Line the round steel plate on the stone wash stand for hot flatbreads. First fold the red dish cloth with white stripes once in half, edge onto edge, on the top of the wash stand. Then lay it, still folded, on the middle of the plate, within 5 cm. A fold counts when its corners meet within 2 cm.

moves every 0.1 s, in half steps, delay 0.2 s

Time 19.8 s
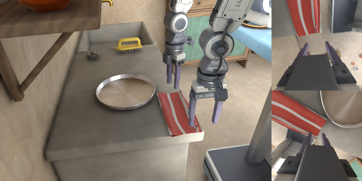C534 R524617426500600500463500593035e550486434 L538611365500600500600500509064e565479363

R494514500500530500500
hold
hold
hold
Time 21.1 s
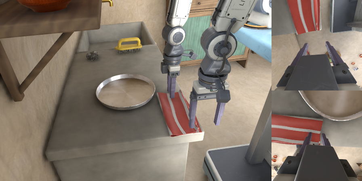C534 R523628426500600500490500600035e544494432 L538611363500600500600500509065e566479362

R500506500500500500494
hold
R500504500502500500494
hold
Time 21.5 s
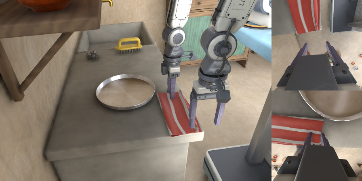C534 R523628426500600499490501600029e544494432 L539611363500600500600500509065e566479362

R500504502502500500494
hold
R500504502500500500494
hold
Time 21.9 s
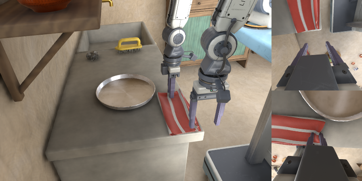C534 R523628426500600500490500600019e544494432 L539611363500600500600500509065e566479362

R502504502500500500495
hold
R502504502500500500497
hold
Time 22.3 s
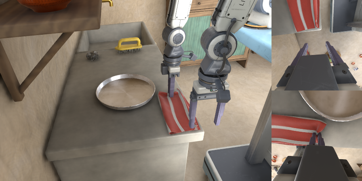C534 R523628426499600500490500600008e544494432 L538611363500600500600500509065e566479362

hold
hold
R500504500502500498497
hold
